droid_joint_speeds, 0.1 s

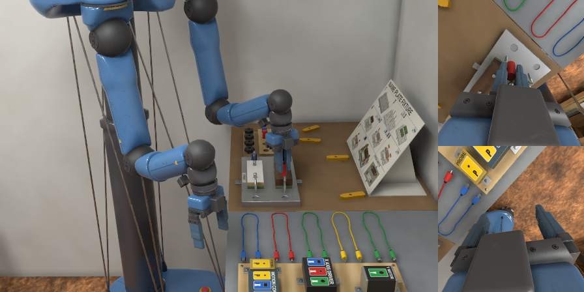R joints 16 8 112 0 -112 -14, 476 -330 138, 13 -4 -99, -4 -100 4, 94. L joints -16 6 113 0 -114 -14, 453 112 126, 7 -1 -100, -50 -87 -3, 18. Torso joints 773. Base. Camera 1168 -1279 964, -51 74 -44, 83 56 -3

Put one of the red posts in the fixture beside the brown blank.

[0.00, 0.00, 0.00, 0.00, 0.00, 0.00, 0.00, -0.05, 0.30, -0.73, 0.01, 0.06, 0.17, 0.91, 0.000, 0.000, 0.000, 0.00]
